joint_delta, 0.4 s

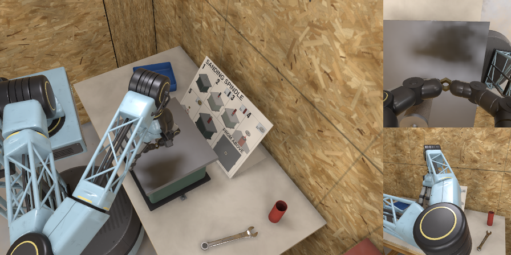R joints 96 90 114 139 -72 105 -141, 387 -217 302, 0 1 -100, -99 -11 0, 9, tips 0 -19 158, 30 102 172, 0 14 160, -30 102 172. Torso joints 507. Camera 265 -768 1183, 23 53 -81, 93 -37 2

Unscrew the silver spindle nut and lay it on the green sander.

R576573449509410528396491t500506497i500494503m500492496r500494504
